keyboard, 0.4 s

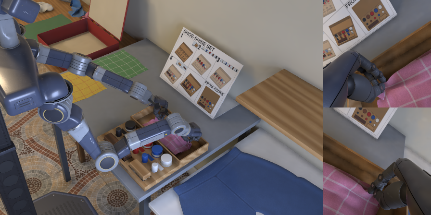R 163 1251 1160, -5 99 10, 78 -2 63, 0, tips 14 47 120, 24 43 123, 6 58 123, -10 43 56, -22 41 51. L 42 1253 1305, 5 100 -3, -76 1 -65, 0, tips 17 -39 123, 24 -51 125, 6 -49 124, -10 -43 56, -22 -41 51. Base. Camera 1290, 3 67 74, 100 -4 0

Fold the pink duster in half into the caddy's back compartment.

R> d2 f5 w2 L> d2 f6 w1
